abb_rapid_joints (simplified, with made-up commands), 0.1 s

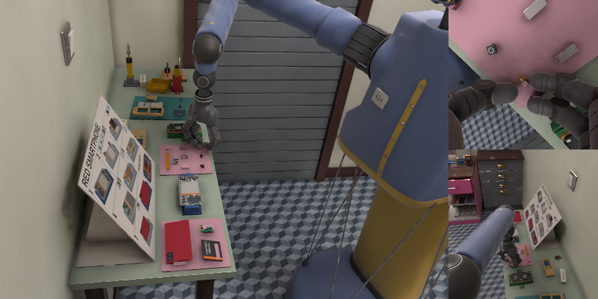R joints 117 61 -126 127 -73 2 -150, 583 -380 17, 1 0 -100, 53 -85 1, 11, tips 0 -17 159, 15 16 161, -15 16 160. Torso joints 584. Camera 998 709 800, -35 -75 -56, -92 38 7
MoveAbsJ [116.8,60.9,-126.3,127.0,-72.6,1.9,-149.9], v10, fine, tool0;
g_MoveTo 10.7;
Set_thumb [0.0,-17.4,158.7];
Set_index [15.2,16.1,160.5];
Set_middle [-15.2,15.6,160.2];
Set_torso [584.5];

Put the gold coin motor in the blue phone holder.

MoveAbsJ [117.0,60.6,-126.1,127.1,-73.3,2.1,-147.0], v20, fine, tool0;
g_MoveTo 0.1;
Set_thumb [0.0,-11.4,158.7];
Set_index [15.2,10.9,159.7];
Set_middle [-15.2,11.2,160.1];
